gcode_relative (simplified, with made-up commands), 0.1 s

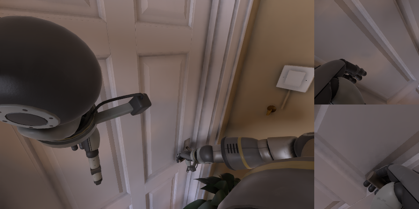R 463 -444 856, 9 1 -100, 100 0 9, 53, tips 12 5 105, 18 72 106, 3 71 106, -11 70 103, -24 76 92. L 361 -54 1242, 0 0 -100, -100 0 0, 81, tips 13 10 103, 18 -89 104, 3 -90 105, -11 -90 102, -24 -88 86. Camera 140 -53 1440, 74 -52 -42, -57 -82 0

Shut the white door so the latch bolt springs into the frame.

T1 G91 G1 X0.1 Y0.0 Z6.8 A0.0 B0.0 C0.0 S57.3
